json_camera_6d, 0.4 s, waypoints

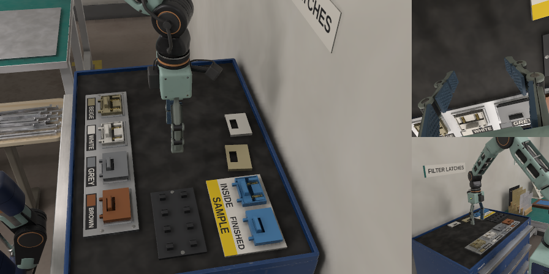R -70 -14 995, -4 74 67, 17 66 -73, 87. Camera 716, 2 -74 -67
{"arm": {"position": [-0.070, -0.014, 0.995], "rotation": [0.984, -0.087, 0.153, 0.172, 0.663, -0.729], "gripper": 0.087}}

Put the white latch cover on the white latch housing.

{"arm": {"position": [0.066, -0.056, 1.065], "rotation": [0.986, -0.088, 0.142, 0.164, 0.662, -0.731], "gripper": 0.087}}
